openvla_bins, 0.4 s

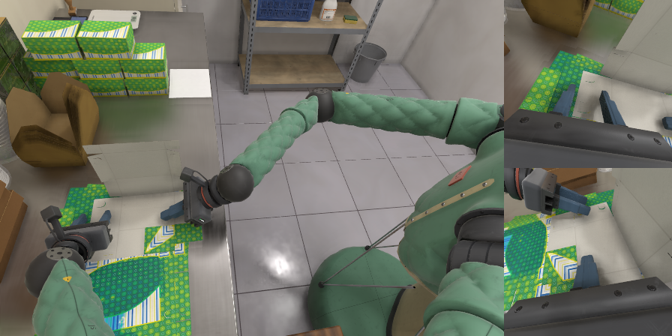R -218 121 716, -86 41 29, -17 -79 59, 0. L -386 122 687, -20 -31 93, 98 -13 16, 46. Camera 677, 10 -61 -79

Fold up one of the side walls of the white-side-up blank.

128 129 127 128 128 128 1 128 133 131 128 128 128 106
